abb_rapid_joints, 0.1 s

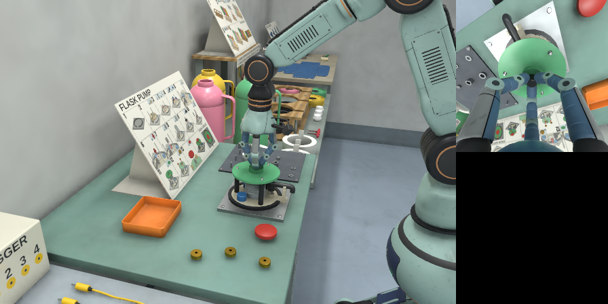R joints 1 8 110 0 51 -36, 412 -6 119, 0 0 -100, 82 58 0, 10, tips 0 -13 146, 11 6 146, -11 6 146. Torso joints 189. Base. Camera 222 915 568, 26 -87 -41, -96 -29 1
MoveAbsJ [0.8,7.9,110.2,0.0,51.0,-35.9], vmax, fine, tool0;
g_MoveTo 9.9;
Set_thumb [0.0,-13.0,146.0];
Set_index [11.4,6.1,146.2];
Set_middle [-11.3,6.1,146.4];
Set_torso [189.3];
Set_base [0.0,0.0,0.0];

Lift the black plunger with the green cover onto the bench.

MoveAbsJ [0.6,5.8,107.7,-0.1,55.6,-35.7], vmax, fine, tool0;
g_MoveTo 0.0;
Set_thumb [0.0,1.0,138.3];
Set_index [-7.7,-3.9,133.2];
Set_middle [8.6,-4.9,133.0];
Set_base [-0.1,-0.2,0.0];
